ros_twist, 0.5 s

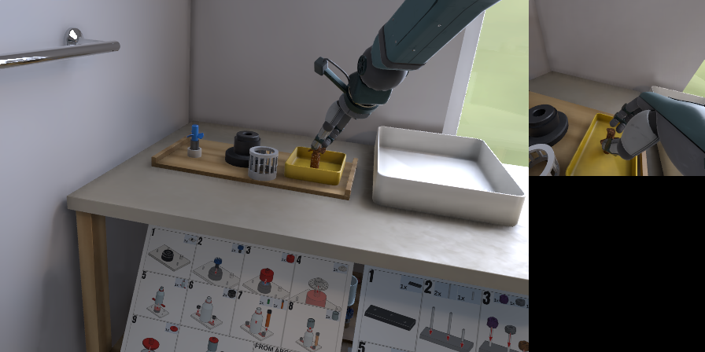R 603 -408 77, 48 15 -87, 29 -96 0, 24, tips 15 26 125, 21 66 126, 4 65 125. Base. Camera 137 364 334, 57 -74 -36, -77 -64 8

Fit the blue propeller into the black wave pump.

twist: {linear: {x: 0.000, y: 0.000, z: 0.020}, angular: {x: 0.00, y: 0.00, z: 0.00}}
gripper: {position: 0.031}
thumb: {thumb_x: 0.000, thumb_y: 0.002, thumb_z: 0.000}
index: {index_x: 0.000, index_y: 0.000, index_z: 0.000}
middle: {middle_x: 0.000, middle_y: 0.000, middle_z: 0.000}
cmd_vel: {linear: {x: 0.000, y: 0.000}, angular: {z: 0.000}}
